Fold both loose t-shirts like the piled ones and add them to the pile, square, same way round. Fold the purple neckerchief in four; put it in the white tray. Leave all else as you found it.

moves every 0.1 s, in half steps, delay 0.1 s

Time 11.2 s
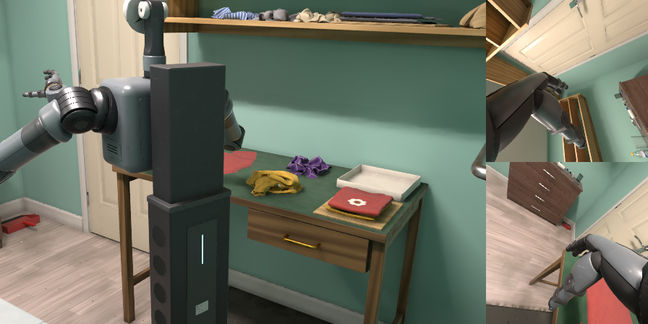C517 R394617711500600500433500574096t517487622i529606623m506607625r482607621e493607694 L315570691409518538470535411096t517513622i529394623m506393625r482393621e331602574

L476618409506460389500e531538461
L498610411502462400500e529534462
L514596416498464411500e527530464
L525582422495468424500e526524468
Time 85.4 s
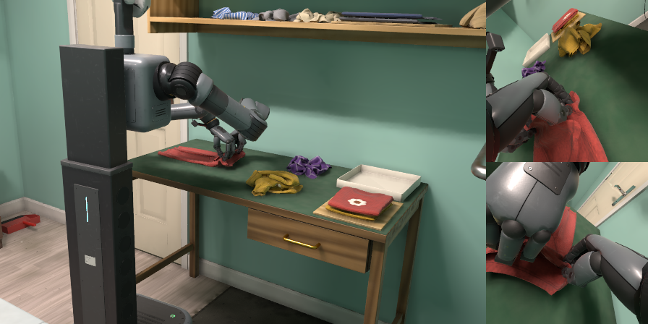C517 R499645777500600500425500566000t516544620i525559624m506560624r487554621e509592676 L484644753500600500409500542000t516456621i524443625m506443624r487449621e374601755

R473466518m500491496 L475466517
R471466520 L471468520
R469468520e503486516 L469468520
R467472521 L467472521
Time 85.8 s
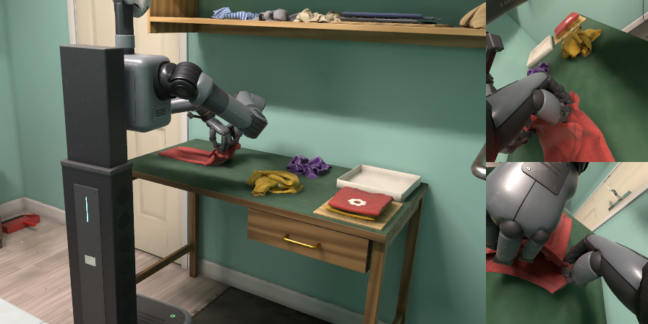C517 R494637781500600500425500566000t517545620i525559624m506560624r487554621e509590679 L479637757500600500409500542000t516456621i524443625m506443624r487449621e369599758

R466472523 L466474523
R464476524 L466474523
R466478523 L468478523
R478486515 L478488515
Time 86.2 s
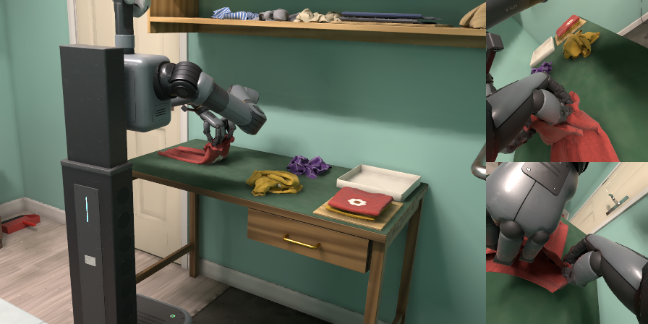C517 R488631786500600500425500566000t517545620i525559624m506560624r487554621e508588684 L472631761500600500409500542000t516456621i524443625m506443624r487449621e363598760

L491496506
hold
hold
hold
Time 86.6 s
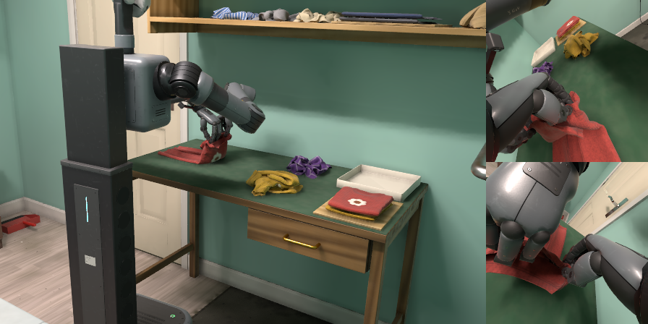C517 R485629787500600500425500566000t517545620i525559624m506560624r487554621e508587686 L469629763500600500409500542000t516456621i524443625m506443624r487449621e361597761

hold
hold
hold
R482494512 L482494512
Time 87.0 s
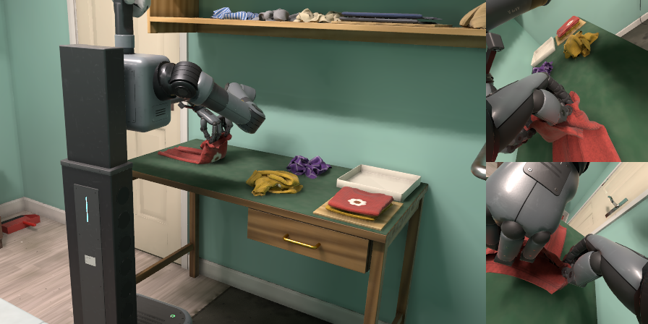C517 R485629787500600500425500566000t517545620i525559624m506560624r487554621e508587686 L469629763500600500409500543000t516456621i524443625m506443624r487449621e362597761

R466486525 L466486523
R457482531 L457484529
R455486531 L455486531
R457490529 L457490529
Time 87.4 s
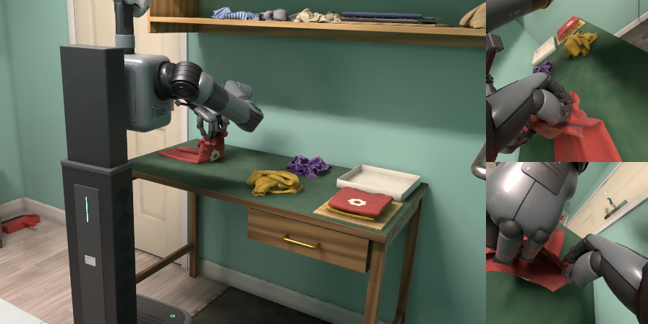C517 R480627791500600500425500566000t517545620i525559624m506560624r487554621e506586690 L464626767500600500409500542000t516456621i524443625m506443624r487449621e357596762

R459494529 L459494529
R459496529 L459498529
R457500529 L457500531
R457502529 L457504531
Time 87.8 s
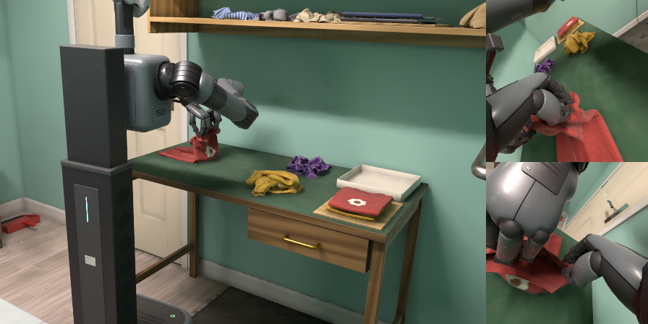C517 R471625797500600500425500566000t517545620i525559624m506560624r487554621e501586697 L455625773500600500409500542000t516456621i524443625m506443624r487449621e350595763

R457506529 L459506529
R459510529 L460510526
R461514528 L460514526
R463516528 L461518528
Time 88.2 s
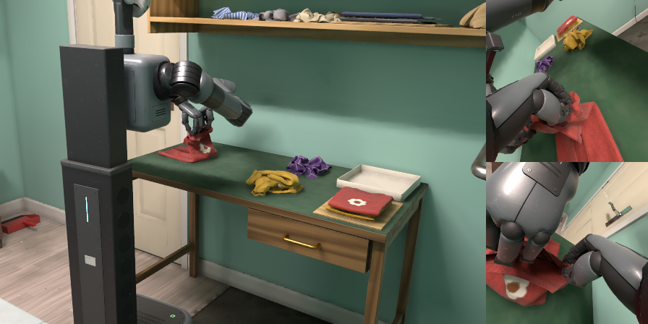C517 R462626804500600500425500566000t517545620i525559624m506560624r487554621e496585703 L447626779500600500409500542000t516456621i524443625m506443624r487449621e343595763

R464518526 L464518526
R476512515 L476512515
hold
hold
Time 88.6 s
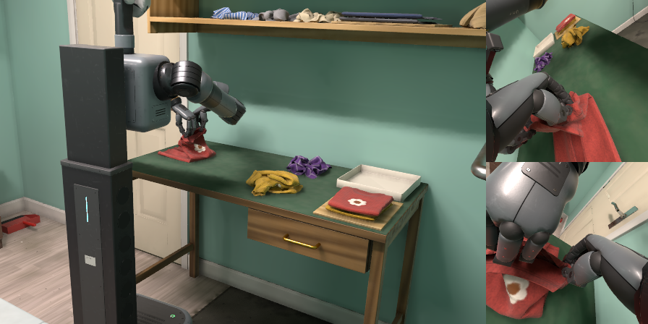C517 R455629808500600500425500566000t517545620i525559624m506560624r487554621e490585708 L440629784500600500409500542000t516456621i524443625m506443624r487449621e339595761

hold
hold
hold
hold
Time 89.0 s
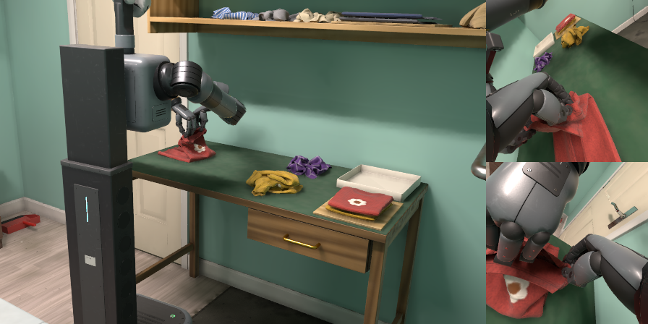C517 R456629808500600500425500566000t517545620i525559624m506560624r487554621e491585708 L440629784500600500409500542000t516456621i524443625m506443624r487449621e339595762

hold
hold
hold
R491514506 L493514504
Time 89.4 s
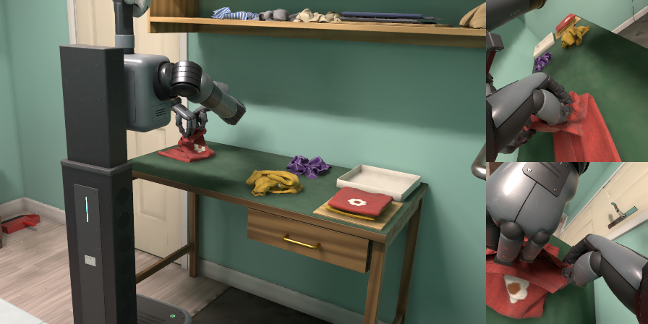C517 R456629808500600500425500566000t517545620i525559624m506560624r487554621e491585708 L440629784500600500409500542000t516456621i524443625m506443624r487449621e339595762

R486526511 L489526506
R484530513 L487530507
R484528513 L489528506
R484530511 L487530507
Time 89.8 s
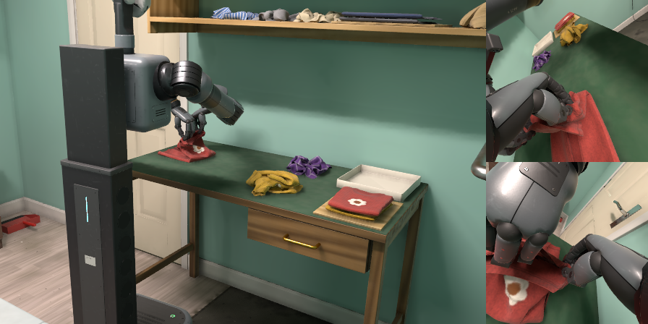C517 R454633810500600500425500566000t517545620i525559624m506560624r487554621e488585709 L439633785500600500409500542000t516456621i524443625m506443624r487449621e338596761

R484530511 L487530507
R484530511 L487530507
R484530511 L487530507
R486530511 L487532507
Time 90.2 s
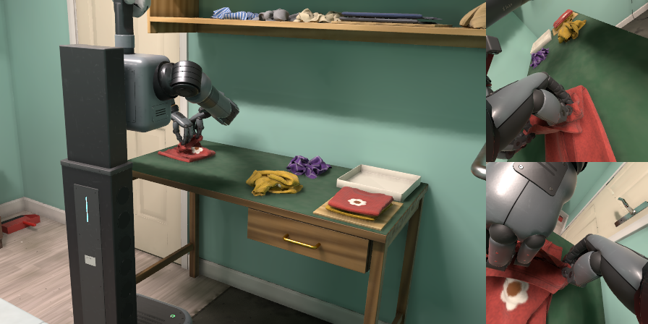C517 R451639812500600500425500566000t517545620i525559624m506560624r487554621e484586711 L436639786500600500409500542000t516456621i524443625m506443624r487449621e336597759

R485530509 L485532507
R484532511 L487532507
R484530511 L487530509
R491518508 L491520506
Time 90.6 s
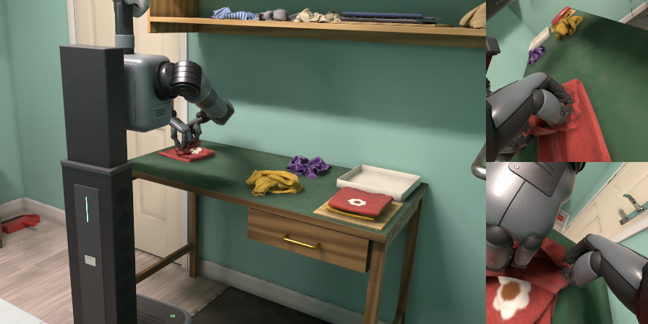C517 R448646814500600500425500566000t517545620i525559624m506560624r487554621e479586714 L434645788500600500409500542000t516456621i524443625m506443624r487449621e335598758

R496508503
hold
hold
hold
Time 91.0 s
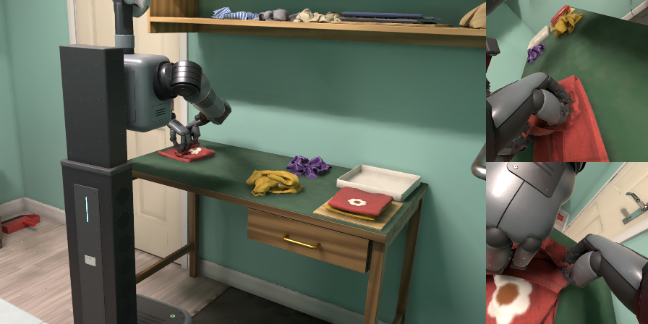C517 R447648815501600500425500566000t517545620i525559624m506560624r487554621e477586715 L433648788500600500409500542000t516456621i524443625m506443624r487449621e335599757

hold
hold
hold
hold
hold
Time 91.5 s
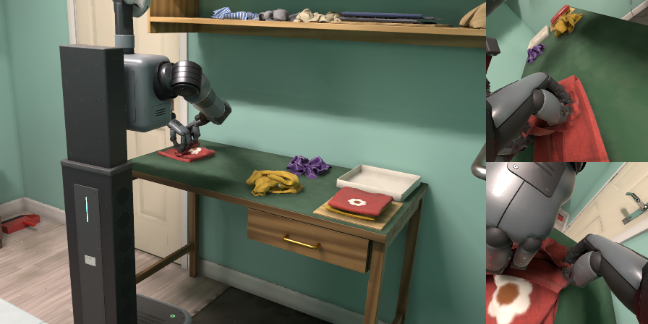C517 R447648815501600500425500566000t517545620i525559624m506560624r487554621e477586714 L433648788500600500409500542000t516456621i524443625m506443624r487449621e335599757

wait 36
R498500500 L495500497
R496500499 L493500493
R496500499 L492500489
R496500499t503518492i499484494m500492497 L492500491
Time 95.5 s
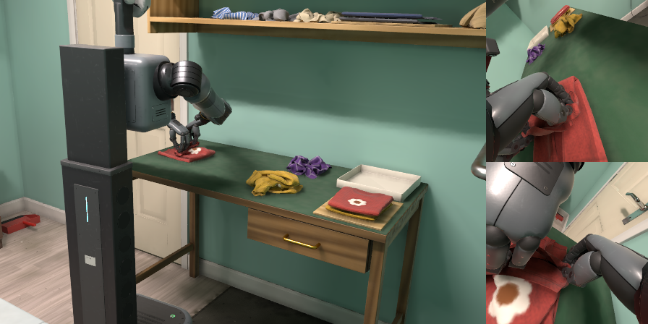C517 R447648815501600500425500566000t517545620i525559624m506560624r487554621e477587714 L432647787500600500409500542000t516456621i524443625m506443624r487449621e334599757

R496500501503500504500t503513495i499488496m500493498 L493500495501500504500t503485494i499514495m500506498r500498500
R498500502506500509500t502511496i499489496m500494498 L494500501504500509500t501499500i500504498m500501499r499494500
R498502502508500509500t502506498i499492497m500495498r500501500 L496502503504500511500t501509502i500498499m500498500r499492500
R498502502508500509500t501497501i500497499m500499499r500505500 L498502502504500511500t500510503i500498500m500498500
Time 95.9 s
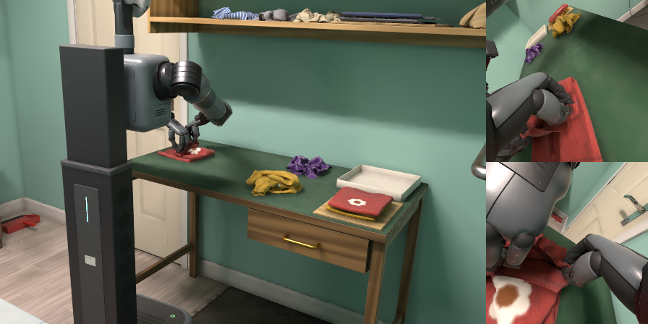C517 R446647814497600502425497566000t517544621i525559625m506560625r487554621e478588713 L431647786497600502409497542000t516456621i524443625m506443624r487446621e334598757

R495502503508500509500t500488502i500503500m500503500r499508500 L496502501506500511500t500513502i501494500m500495500r499494500
R495502503508500509500t500489502i500502500m500502500r499506500 L496500503506500511500t500507501i500496500m500497500
R496502503508498509500t500486501i501507500m500505500r499507500 L496500503504500511500t500506500i500495500m500495500r500495500
R498502502508500509500t500494501i500503500m500502500r500503500 L496500503504500509500t500502500m500498500r500497500
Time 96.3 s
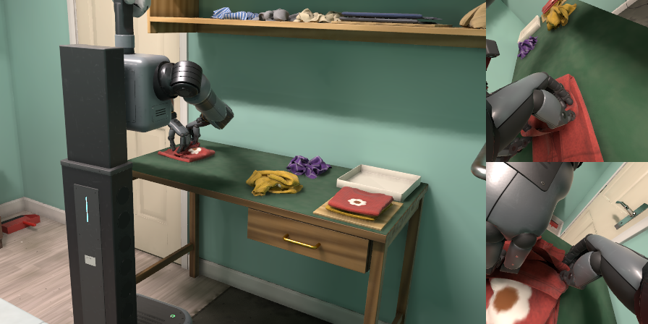C517 R445647815491599508426488566009t517535623i525560625m506561625r486561621e479590711 L431647787488599506410487542014t517469624i525439624m506438624r486439621e335597759

R496502503508500511500t500494500i501506500m500505500r499506500 L496502503506500509500t500504500i500495500m500495500r500495500
R496502503508500509500t500498500i500503500m500503500r500503500 L496502503506500511500t500502500i500497500m500497500r500497500
R496502503508500509500t500495500i500505500m500506500r500505500 L496502501504500511500t500505500i500495500m500495500r500495500
R496502503508500509500t500497500i500502500m500503500r500502500 L496502503504500511500t500502500i500498500m500497500r500498500
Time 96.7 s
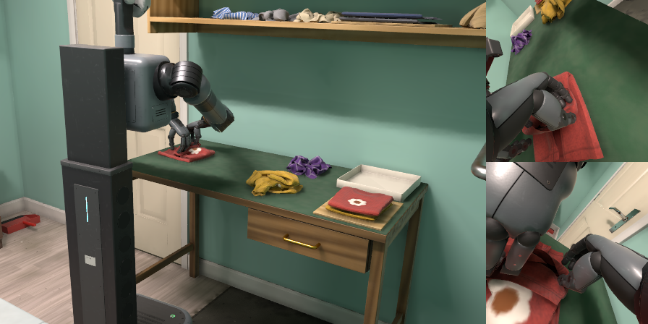C517 R445647816484598514427479565022t517527623i525566624m506566625r486566621e480592709 L430647787481598509412479541022t517473624i525434624m506434624r486434621e337596760

R498504502508500509500t500493500i500505500m500505500r500505500 L496502503506500511500t500505500i500495500m500495500r500495500
R496504503508500509500t500494500 L495502503506500509500m500495500
R487504509505502505500t500494500 L487502507501500506500
R478502513500504502500 L478502513m500497501
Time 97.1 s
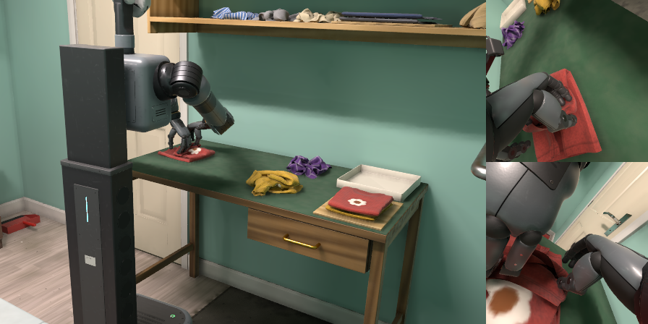C517 R444647816478595520428470563033t517521623i526571625m506571625r485571621e480594707 L429647788473595513414470540032t517477624i526429624m506429624r485429621e339595762

R473502516500504500500 L471502516
R473502518500504500500 L471504516
R475502517500504500500t500501500 L471502516m500501500
R475502515500504500500 L473502516
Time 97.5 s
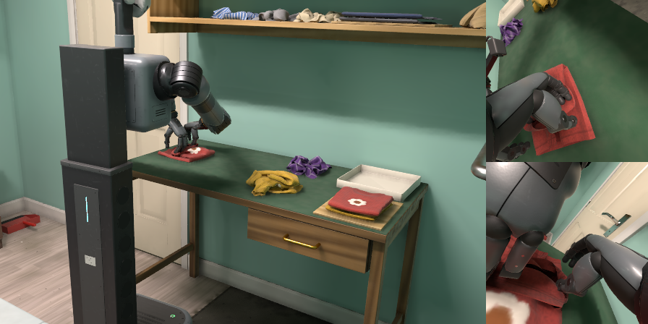C517 R440648819478595521431469565037t517518623i526572625m506572625r485572621e476594709 L424647791472595513414469540035t516478624i526428624m506426625r485428621e336594762

R476504515500506500500t500502500 L473502516
R475502515500506500500t500503500 L473504516m500501500
R477502517 L471502516
R475502517500504500500 L473502516
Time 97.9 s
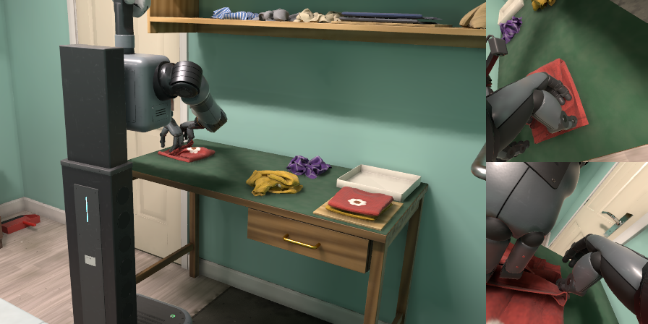C517 R435648822478595522433469568035t517520623i526572625m506572625r485572621e473593711 L419647794472595513414469540035t516478624i526428624m506427625r485428621e333592761

R475502515500506500500 L473502516
R475502515 L473502516
R478502515502506500500 L475502515
R478502515502508502500 L476502515
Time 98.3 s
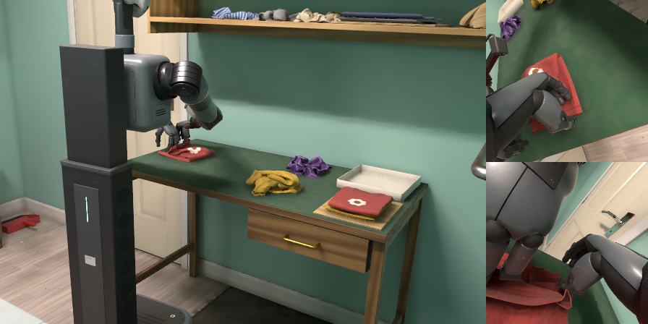C517 R430648825479595522435469570034t517521623i526572625m506572625r485572621e468591714 L413647797472595513414469540034t516478624i526428624m506428625r485428621e329591761

R478504513502508502500 L476502513
R478502513502506502500 L476502513
R478502513502506500500 L475502515
R478502513502508500500e496498503 L476502515
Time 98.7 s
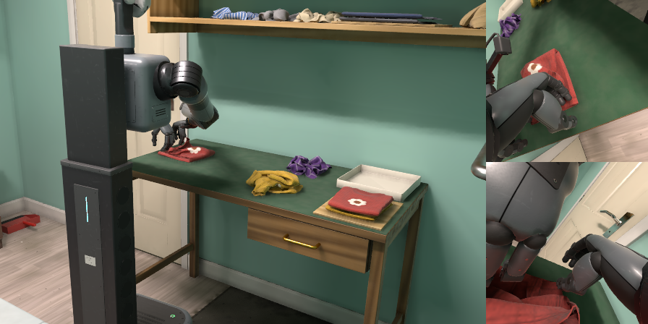C517 R426648828479595525439468572034t517521623i526572625m506572625r485572621e464591715 L408647800472595513414469540034t516478624i526428624m506428625r485428621e326590760

R476502513502508502500e498496502 L476502515
R480502512502506502500e498498502 L476500513
R485494505e510504498 L481494506
R489484498e525508491 L485486499
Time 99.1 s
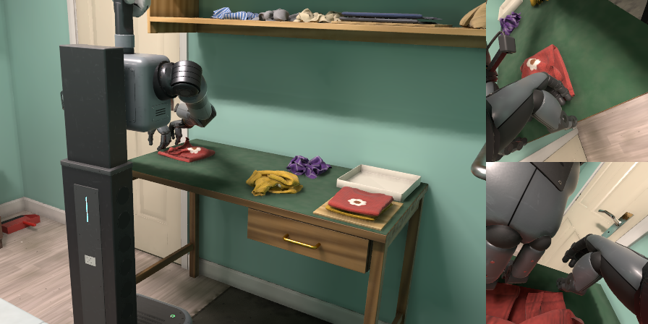C517 R421648830480594527443466575034t517521623i526572625m506572625r485572621e462590717 L403647803472595513414469540034t516478624i526428624m506428625r485428621e324589760

R495480493e530510488 L489480494
R494480491 L488478492
R495480493 L487480495
R493478495 L487480496
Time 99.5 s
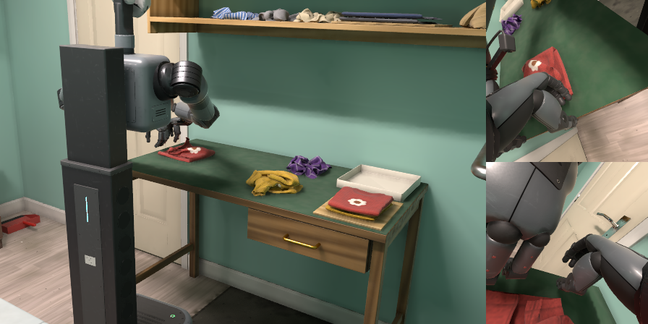C517 R420644829480594528444466575034t517521623i526572625m506572625r485572621e466591715 L401643802472595513414469540034t516478624i526428624m506428625r485428621e321587759

R495480495 L487480496
R495482495 L489482494
R495488497 L493490495
L496496499
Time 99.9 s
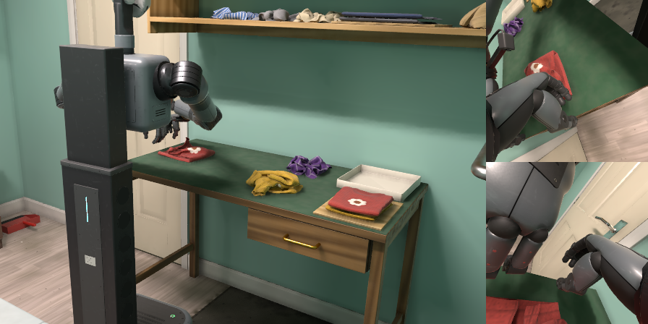C517 R419639828480594528443466575034t517521623i526572625m506572625r485572621e468592714 L399638801472595513414469540034t516478624i526428624m506428625r485428621e318585759

hold
hold
hold
hold
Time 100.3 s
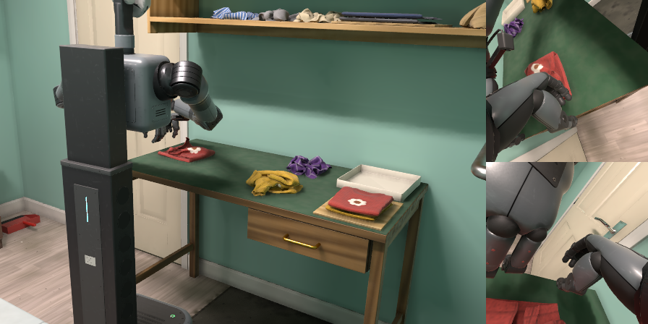C517 R419638828480594527443466575034t517521623i526572625m506572625r485572621e468592714 L398638801472595513414469540034t516478624i526428624m506428625r485428621e318585759

R515492495498498498500 L499494494501486496500
R533484491493494495500 L498488488501470494500
R543478489493492493500 L497484484500464492500
R543478489493492493500 L496484482500464492500
